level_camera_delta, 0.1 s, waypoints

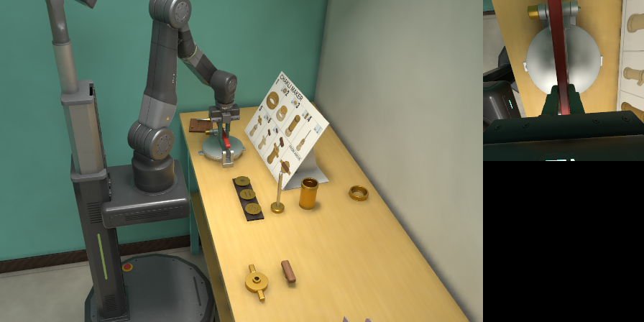R -29 1055 1635, 0 100 0, 97 0 24, 15. Base. Camera 1153, 2 58 81, 100 -4 0

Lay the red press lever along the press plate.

R500500500500501500485 B500500500
